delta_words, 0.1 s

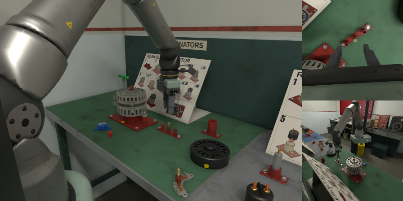R 66 297 779, 0 100 0, 22 0 -97, 50. Base. Camera 404, 0 32 95, 100 1 0

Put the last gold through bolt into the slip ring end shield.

R right 10 down 7 near 5 ccw 1 B500500500
